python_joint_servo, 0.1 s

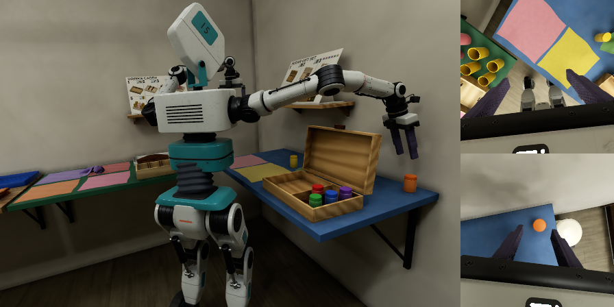R joints 41 112 -65 65 -72 62 -157, 215 -830 960, 12 -28 -95, -92 -40 0, 63. L joints 128 4 -100 69 -52 98 -116, 441 -17 1162, 0 0 -100, 0 -100 0, 128. Torso joints 355. Base. Camera -890 -520 1234, 90 37 -23, 36 -93 -8
right.servo_j([0.715, 1.959, -1.139, 1.139, -1.258, 1.076, -2.740])
right.gripper.move(0.063)
left.servo_j([2.235, 0.066, -1.745, 1.196, -0.911, 1.705, -2.025])
left.gripper.move(0.128)
torso.move(0.355)
base.move(0.000, 0.000, 0.000)

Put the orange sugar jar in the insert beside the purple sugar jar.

right.servo_j([0.724, 1.883, -1.227, 1.056, -1.233, 0.996, -2.780])
left.servo_j([2.234, 0.065, -1.745, 1.195, -0.911, 1.706, -2.025])
